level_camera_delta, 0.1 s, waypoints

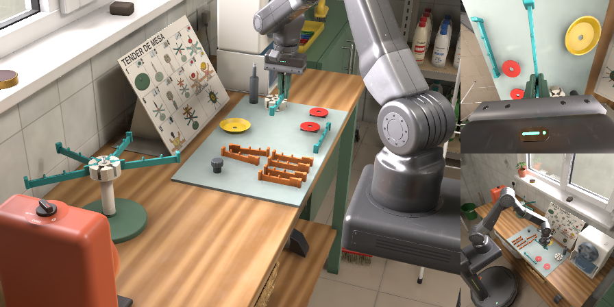R 158 745 1692, 0 100 1, -94 0 34, 5. Base. Camera 859, 0 49 87, 100 -1 0

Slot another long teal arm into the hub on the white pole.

R430450410499503500495 B499499500
